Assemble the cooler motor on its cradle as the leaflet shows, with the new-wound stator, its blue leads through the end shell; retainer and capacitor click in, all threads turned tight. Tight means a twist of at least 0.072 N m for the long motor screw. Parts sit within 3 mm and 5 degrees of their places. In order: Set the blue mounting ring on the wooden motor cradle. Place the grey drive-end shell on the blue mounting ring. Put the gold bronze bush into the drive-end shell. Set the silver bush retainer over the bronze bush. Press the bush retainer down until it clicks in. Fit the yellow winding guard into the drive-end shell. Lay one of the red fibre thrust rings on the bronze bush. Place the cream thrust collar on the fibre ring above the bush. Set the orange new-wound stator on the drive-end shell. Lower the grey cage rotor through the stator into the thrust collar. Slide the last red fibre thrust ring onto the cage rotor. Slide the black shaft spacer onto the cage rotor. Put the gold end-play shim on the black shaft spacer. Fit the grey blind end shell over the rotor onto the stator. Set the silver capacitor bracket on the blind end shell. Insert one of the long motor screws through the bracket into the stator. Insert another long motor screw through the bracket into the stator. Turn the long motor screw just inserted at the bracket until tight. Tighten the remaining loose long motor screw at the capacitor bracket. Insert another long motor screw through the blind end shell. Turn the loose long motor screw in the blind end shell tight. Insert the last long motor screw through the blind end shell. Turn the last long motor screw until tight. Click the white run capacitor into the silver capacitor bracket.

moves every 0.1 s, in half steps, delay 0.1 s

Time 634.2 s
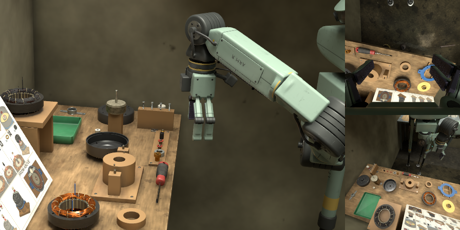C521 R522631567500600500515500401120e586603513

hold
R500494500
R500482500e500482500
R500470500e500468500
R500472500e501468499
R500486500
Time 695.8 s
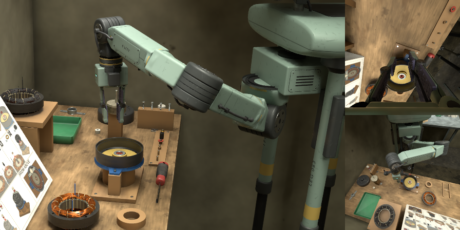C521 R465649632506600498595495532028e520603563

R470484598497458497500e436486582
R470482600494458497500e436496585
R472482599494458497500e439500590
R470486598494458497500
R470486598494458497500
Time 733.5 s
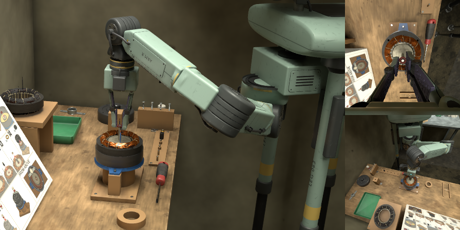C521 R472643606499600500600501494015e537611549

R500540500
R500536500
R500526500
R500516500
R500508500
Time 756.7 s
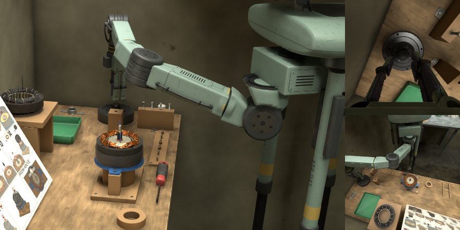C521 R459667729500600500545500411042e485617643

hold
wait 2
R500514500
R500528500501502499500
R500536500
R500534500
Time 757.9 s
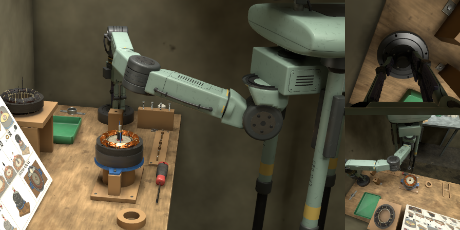C521 R459677729500600500544500410042e484622642

R500500500500500500460
R500500500500500500460
R500498500500500500460
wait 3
R500500500500500500460
hold
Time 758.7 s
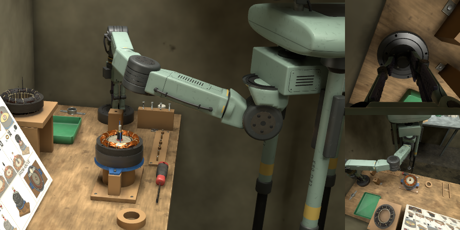C521 R459677729500600500544500410033e484622642

hold
hold
hold
hold
R500476492
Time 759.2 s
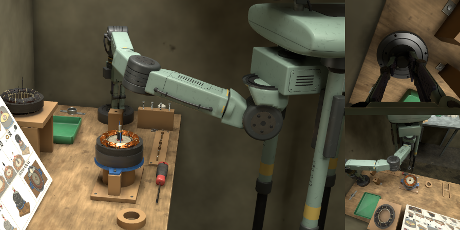C521 R459677729500600500544500410028e484622642

R500446479
R504420463
R506408452
R507408439
R507416428
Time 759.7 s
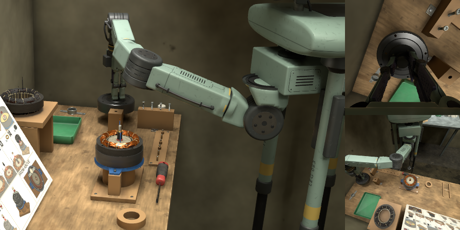C521 R460662721500600501544501410028e485614635

R509432416
R510448403
R510460398
R511466396
R511466396
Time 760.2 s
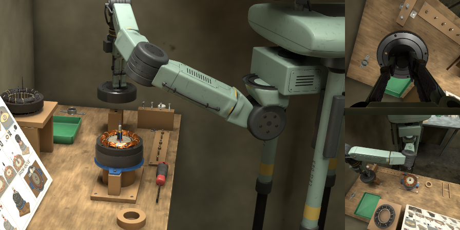C521 R462645698500600501544501410028e489606614

R511466393e533484411
R512468395
R511468396
R510468395
R510468395
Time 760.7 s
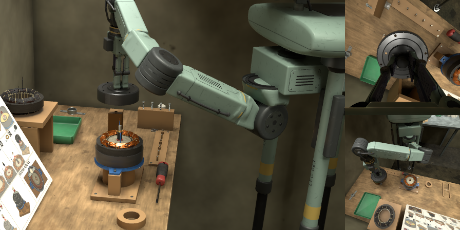C521 R466636669500600501544501410028e498603589

R511466391
R512470392
R511478393e554508433
R511484391e571490435
R512490389e574494437
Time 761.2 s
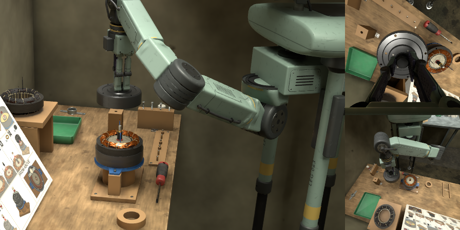C521 R469629641500600501544501410028e511605569

R511494388e578494441
R511498391e577496449
R510500403e562504459
R508504429e543510471
R505508456e532500483
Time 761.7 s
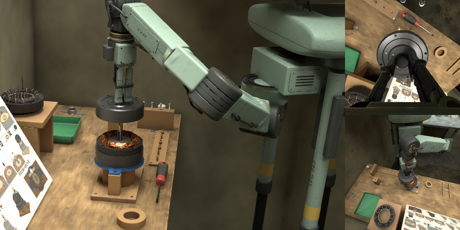C521 R472628612500600501544501410028e531604555

R502504480e520494493
Re507494498
hold
hold
R500500500
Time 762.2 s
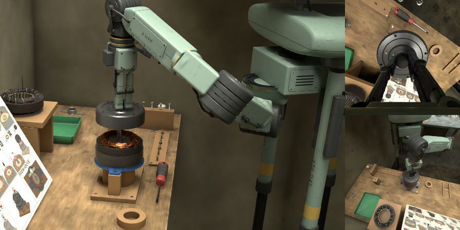C521 R473629606500600500544500410028e535604552

hold
R500500500500502500500
R500510500
R501524499
R501532499
R500534500
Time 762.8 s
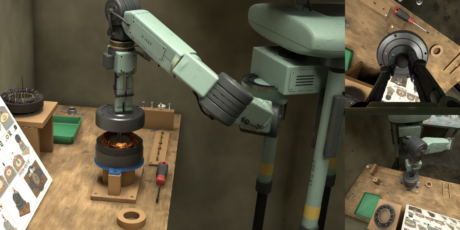C521 R473632605501600500543500410028e536606551

R500534500
R500534500
R500524500
R501516501
R500506500
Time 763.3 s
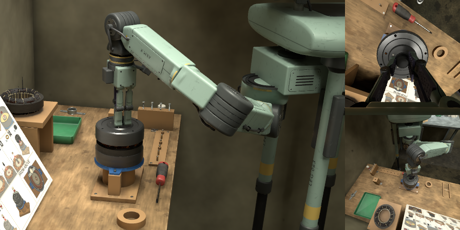C521 R473641606501600500543500410028e536611549

hold
hold
hold
R500504500
R500510500
R500512500
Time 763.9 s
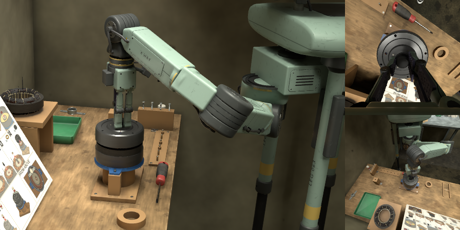C521 R472642606500600500543500410028e536611549

R500508500
R501504501
hold
R500498500
hold
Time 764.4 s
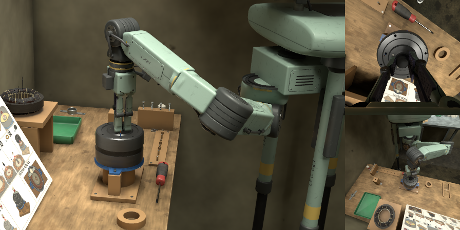C521 R473645606501600500543500410028e536612548

R500498500
R500502500
R500506500
hold
hold
R500502500500502500510
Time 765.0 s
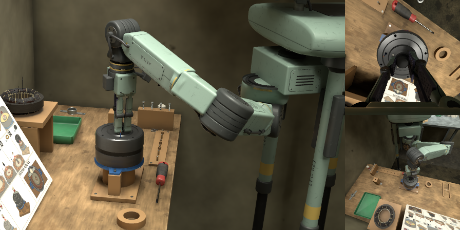C521 R473645606500600500543500410028e536613548

R500502500500502500509
hold
hold
hold
hold
R497476506500492500507
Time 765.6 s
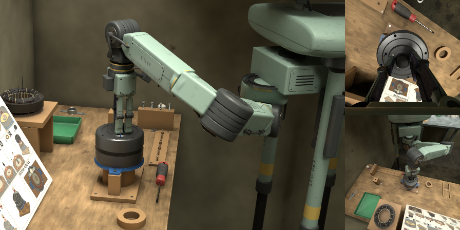C521 R473645606500600500542500409037e536613548

R495456517500482500500
R491458543500460500500e487444532
R483472569501436499500
R480488584501418499500e467448548
R477496593503408500500e448472548
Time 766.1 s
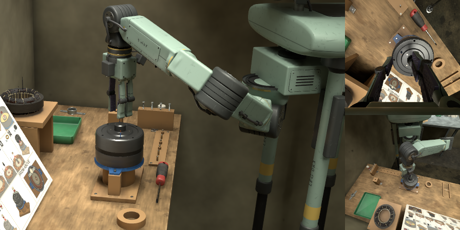C521 R470637617501600501573500432044e533603554

R476504592503410500500e435498544
R476510594503408500500e430508547
R477518596503406500500e427518550
R477522596501406499500e434512554
R477528593503408497500e440510556
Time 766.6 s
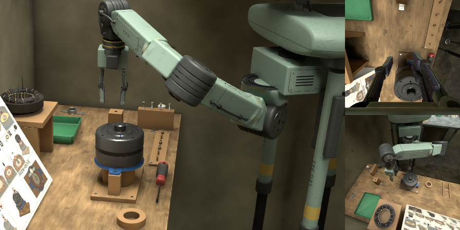C521 R463640642500600502599499511044e516601568

R477530593504408498500e443516556
R476532594504406498500e445516560
R476532594503406497500e445522566
R477532593503408497500e452516570
R477532593503408497500e455524570
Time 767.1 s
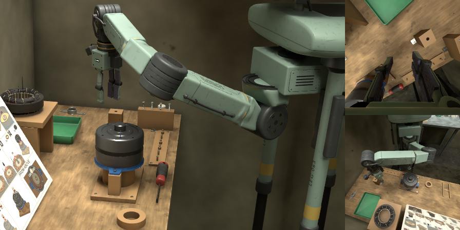C521 R457648668501600505556496583044e500604585

R476532594503406497500e459518574
R474534596504406496500
R476532594504408496500e469516578
R477532593504408496500e471526579
R476536592503408494500e478518583
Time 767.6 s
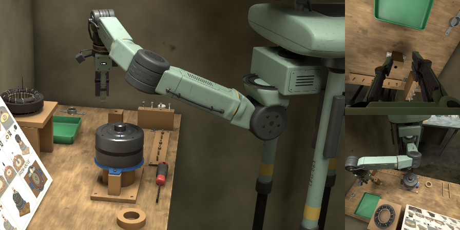C521 R451656693501600507474494596044e489609606

R476538594503406494500e485510587
R476542594503406494500e490512588
R476546592503410494500e494518589
R476550592503410494500e498524591
R477548587503412494500
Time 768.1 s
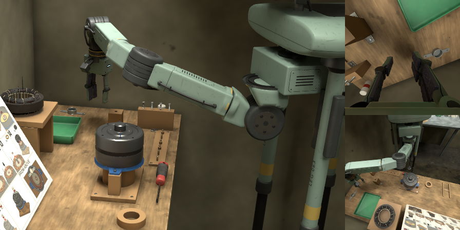C521 R444668719501600508410497543044e485613631

R482538570503430497500
R485526549503450497500
R491514524503472500500
R496504507
hold
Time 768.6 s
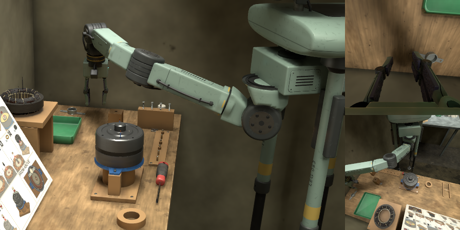C521 R441675733500600510400500496044e486618648

hold
B501499500
B507494501
B517485503
B527476504
B532472504
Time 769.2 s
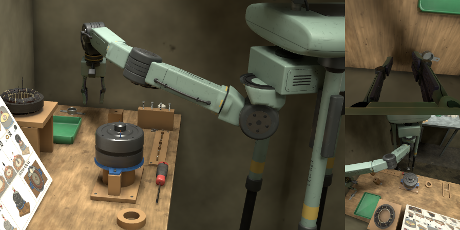C521 R437674733499599510400499496044e482618649

B530474504
B521481503
B510491502
R503498500500500500500
hold
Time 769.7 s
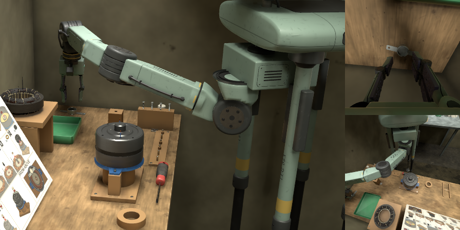C521 R419675738500599510400500494044e466618654

hold
hold
hold
hold
R498514496492520500500
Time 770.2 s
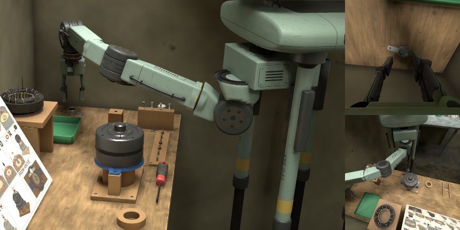C521 R420675737499599510400500494044e467618653

R497528494485540502500
R498536496486536501500
R498536496490526502500
R498532496
R499526499499504501500
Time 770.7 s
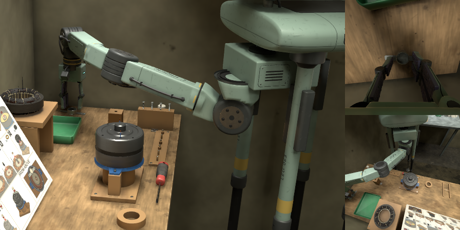C521 R419683736500600500402500520044e467622659

R500512500
hold
R500500500
hold
R500500500501500499460
R500500500500500500460
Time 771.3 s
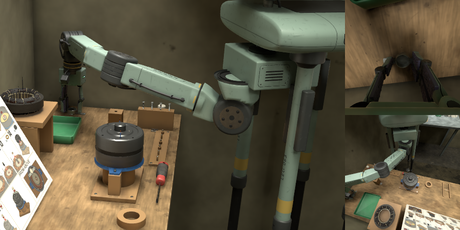C521 R419686736499600500402499521044e467624659

R500500500500500500460
R500500500500500500461
hold
hold
hold
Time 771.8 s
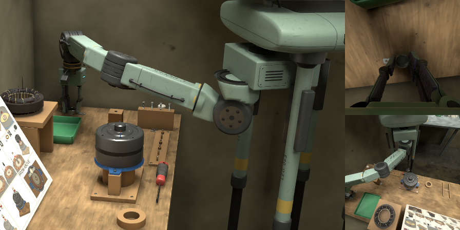C521 R419686736500600500402500521032e467624658

hold
R504478490500504500500
R509456476500508500500
R515438451500514500500
R521436433499520499500
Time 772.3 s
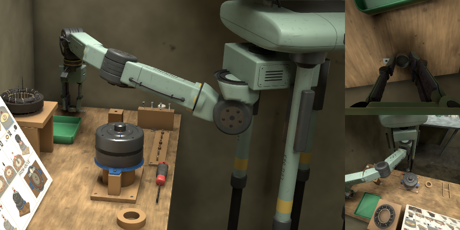C521 R420681733499600500403499524032e466621655

R528444417500526497500
R530456408500530497500
R531460401500532497500
R533462402499530499500e507496398
R532462400499532499500e510504398
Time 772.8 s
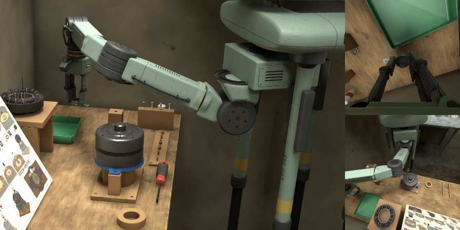C521 R427667711499600501411499546032e467610629

R531464401499532499500e520496404
R531462401499530499500e527490408
R532460400498532496500e533490411
R531462404498532496500e537492415
R531464401499532499500
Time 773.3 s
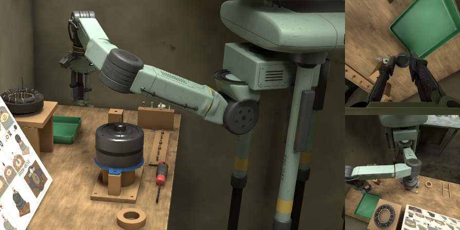C521 R436657685499600501428499570032e473608603

R532462400499530499500
R531462401500530497500
R532462400500532497500
R531462401499532499500e559498429
R533462402499532499500
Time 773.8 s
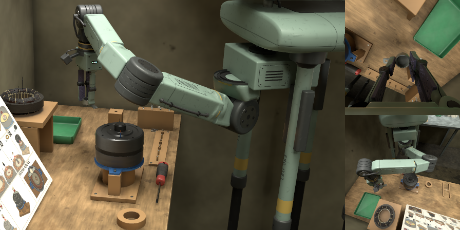C521 R445646658500600501451499587032e487608580

R533464402499532499500
R531466398499532499500e564510439
R532472400500532497500e577492446
R534480398500532497500e587492447
R532488397499532499500e588496451
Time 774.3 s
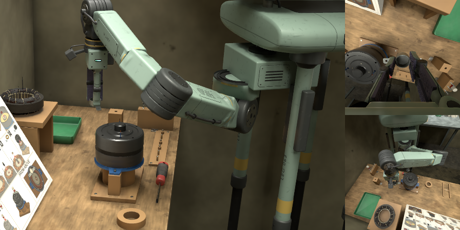C521 R453637631500600501479499598032e505608564

R531494398500532500500e589498457
R529500412500528500500e584492468
R520514440499518499500e560500479
R511524467499510499500e529512486
R502520489e510512493
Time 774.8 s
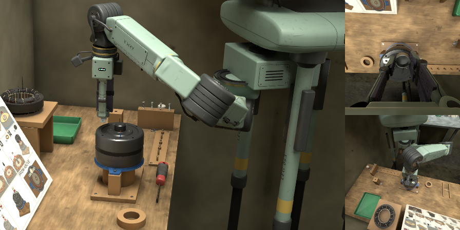C521 R461637608500600501504499600032e527608553

R500508497500502500500
hold
hold
hold
R500508500
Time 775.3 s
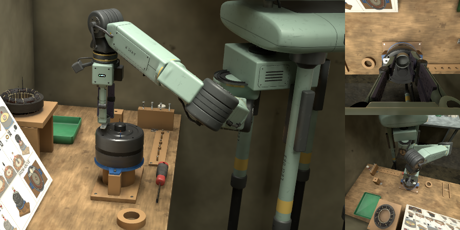C521 R462640606500600501507499600032e528609553

R500516500
R499520499
R500518500
R500516500
R500512500
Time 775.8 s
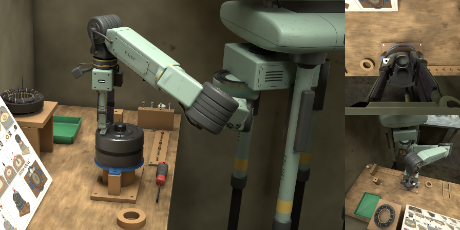C521 R462644606500600501507499600032e528611552

hold
hold
R500502500500500500510
hold
R500500500
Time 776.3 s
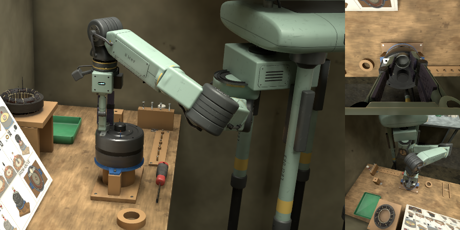C521 R462645606500600501507499600035e528612551

hold
hold
hold
R503478506
R506458517
R519458542
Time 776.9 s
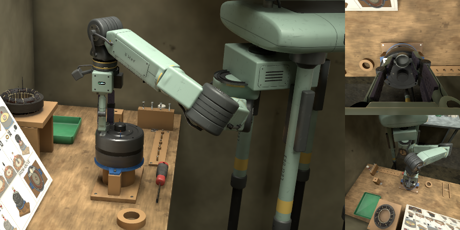C521 R462643606500600501507499600042e528611552

R530474565
R538488583
R541498592
R542504596
R542508596e466472528
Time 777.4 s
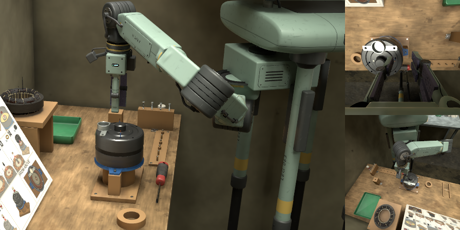C521 R470637624500600500507500600042e524602557

R542514596e443492529
R544518594e423512530
R542522593e417516538
R541526594e413516548
R541526594e420504557
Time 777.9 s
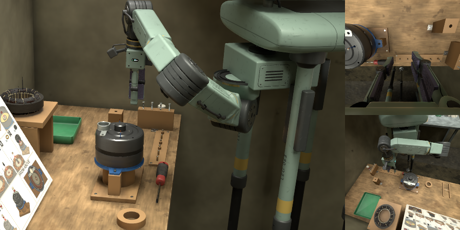C521 R481641650500600500507500600042e509600566

R541526592e415510569
R541526592e407522580
R541526592e420512587
R542526593e428508597
R542524590e432516603
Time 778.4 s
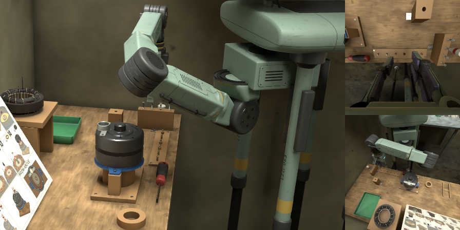C521 R492648675500600500507500600042e486602586

R541524592e441516609
R539526593e450518614
R539524590501498501500e461516614
R538524586e475508607
R531520569e483512587
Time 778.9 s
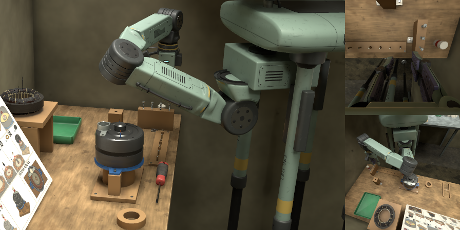C521 R503655699500600500506500600042e471605616

R522512547e484524562
R510506525e489522533
hold
hold
hold
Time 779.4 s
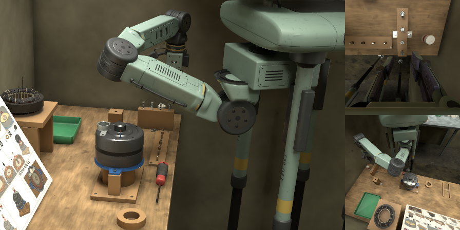C521 R508658711500600500506500600042e467609631

hold
R500500500500500500476
hold
hold
hold
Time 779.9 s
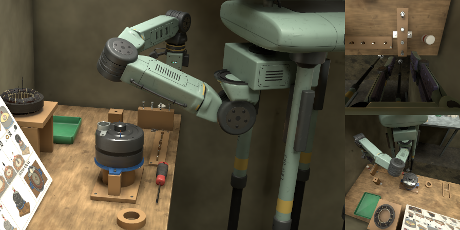C521 R508658711500600500506500600033e467609631

hold
hold
R500502500
R500516500
R499530499
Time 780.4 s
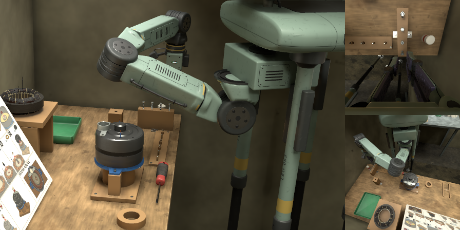C521 R508658711500600500506500600018e467609631

R497532500
R499526501
R500516500
hold
R500500500
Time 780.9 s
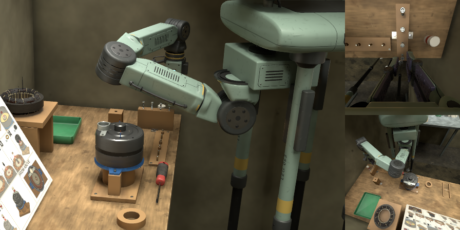C521 R508665711500600500506500600018e466611631

hold
R500498500500500500482
hold
R500500500
hold
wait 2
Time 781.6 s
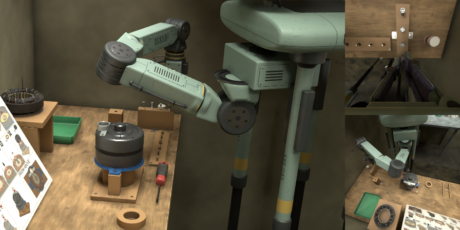C521 R508664711500600500506500600008e466611631

hold
hold
R500478500
R500454500
R500438500
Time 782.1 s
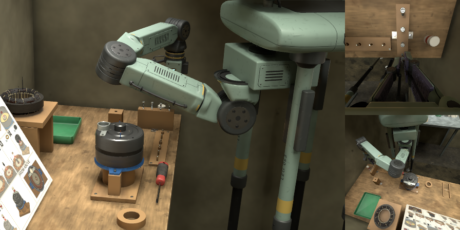C521 R508663711500600500506500600008e467611631

R500434500e509480505
R500434500499500499500
R499436499
R495444490
R489454476
